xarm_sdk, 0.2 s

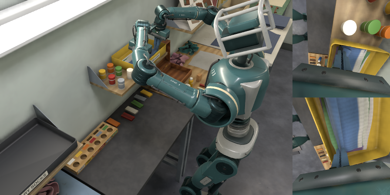R 519 -136 1191, 13 -1 -99, 99 0 13, 3. L 517 54 1190, 12 0 -99, 99 0 12, 3. Base. Camera -134 1045 1958, 40 -65 -65, -85 -52 0
right.set_servo_cartesian([518.7, -136.2, 1190.7, 172.7, 0.4, 90.0])
right.set_gripper_position(20)
left.set_servo_cartesian([516.6, 53.9, 1189.7, 173.0, -0.2, 90.0])
left.set_gripper_position(22)
base.move(0.0, 0.0, 0.0)

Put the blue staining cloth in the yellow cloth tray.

right.set_servo_cartesian([518.7, -136.3, 1191.0, 172.7, 0.4, 90.0])
right.set_gripper_position(136)
left.set_servo_cartesian([516.5, 53.9, 1189.8, 173.0, -0.2, 90.0])
left.set_gripper_position(138)
